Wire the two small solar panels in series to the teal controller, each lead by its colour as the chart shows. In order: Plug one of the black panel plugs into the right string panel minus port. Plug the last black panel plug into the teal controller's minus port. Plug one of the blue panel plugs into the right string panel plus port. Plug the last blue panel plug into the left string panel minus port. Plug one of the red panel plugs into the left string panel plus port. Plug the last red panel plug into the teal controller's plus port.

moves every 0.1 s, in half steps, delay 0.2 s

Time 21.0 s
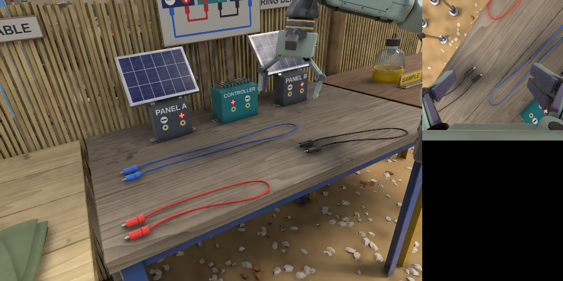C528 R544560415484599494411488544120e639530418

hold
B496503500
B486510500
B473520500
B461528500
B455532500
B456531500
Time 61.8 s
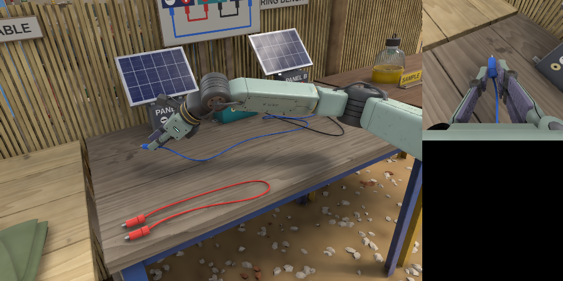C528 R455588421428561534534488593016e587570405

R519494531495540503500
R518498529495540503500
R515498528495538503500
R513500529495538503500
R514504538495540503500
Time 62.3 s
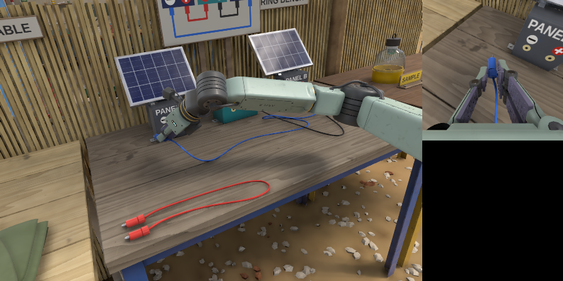C528 R460587429443562553564494576016e583568405

R513508550494540501500
R507514555494538501500
R501518554495538503500
R495520541496532502500
R493516529496522502500
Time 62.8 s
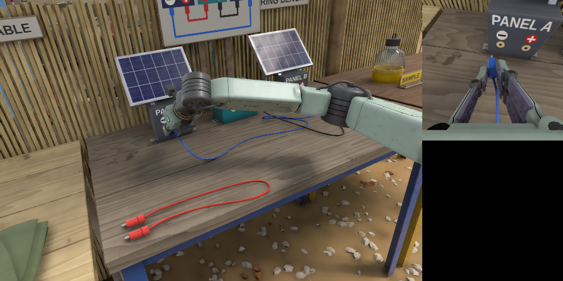C528 R462589441462565566587499550016e574568404

R496508514498512501500
hold
hold
R495500507
R491500516
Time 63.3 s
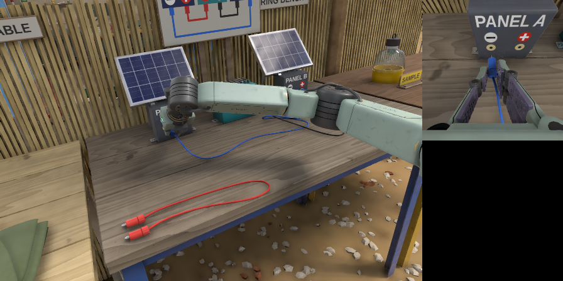C528 R461591445469565569592500540016e569568403

R490500519
R491500516501500502500
R490500515
R492500515
R492500515
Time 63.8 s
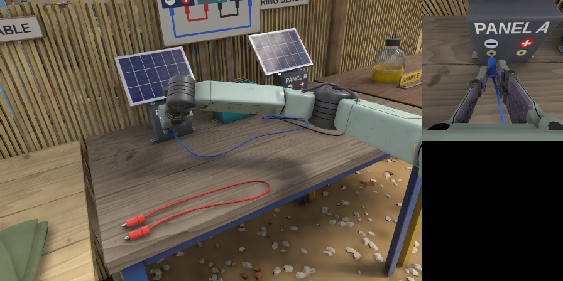C528 R459592449469565569592501540016e566568402

R493500517
R493500522
R493500524
R493500524
hold
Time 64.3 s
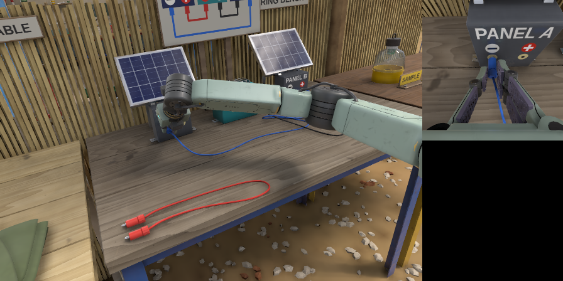C528 R457591452470566568592500540016e565567401

hold
R501500506505500502506
R504500498
R504500495
hold
hold
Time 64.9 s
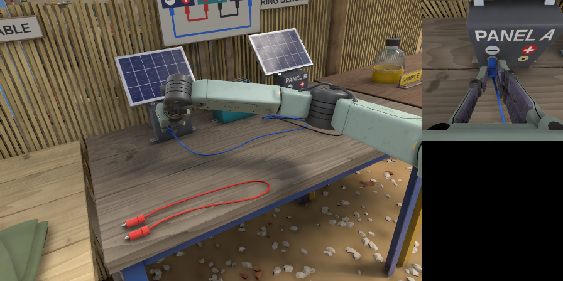C528 R457592452469565569591500541017e565568402

hold
hold
R502500499498500501511
hold
R500498500
R499496498501500497500
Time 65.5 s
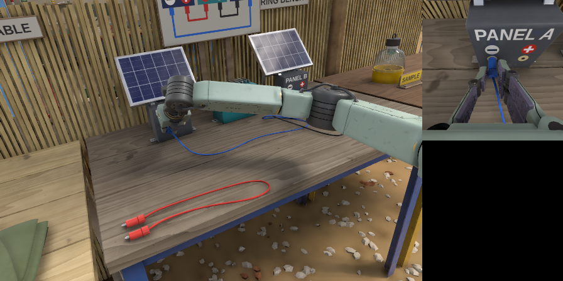C528 R458592452468565569591501541025e566568402

R507478483501492497500
R514460463504482498500
R517456450504474498500
R512470442503470496500
R509486441504466495500
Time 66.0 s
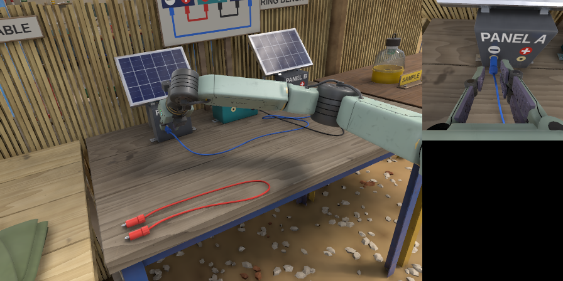C528 R460585445462564567586499550028e571566403

R508494439504462495500
R510500434504460495500
R509502427504462495500
R509502423504462495500
R510502425504462495500
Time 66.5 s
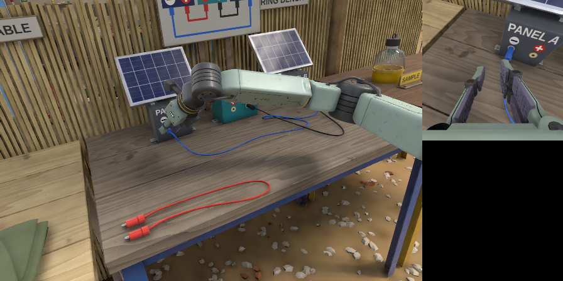C528 R462583428444563554566493575028e583567405

R510502425504460495500
R510502425504460495500
R510500425504462495500
R511500424504462495500
R511500424504462495500
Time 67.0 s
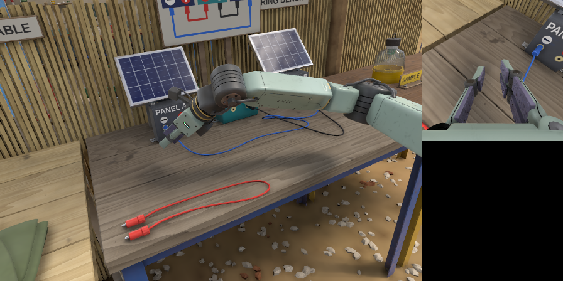C528 R465583409431563536536487592028e592568405

R511502424504462495500
R511502424504460495500
R510502425504460495500
R509500432503462496500
R507500437504462495500
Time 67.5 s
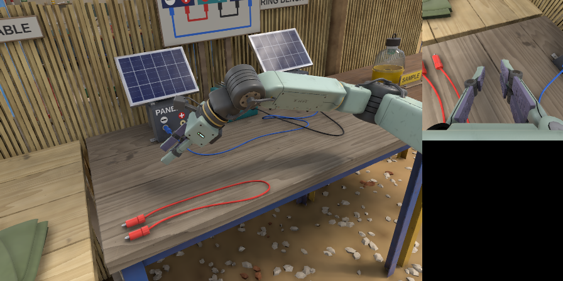C528 R468583389425565514503481598028e597568405

R506502452504462495500
R504506457504462495500
R499512451503466496500
R496520441503470496500
R489530449504476498500
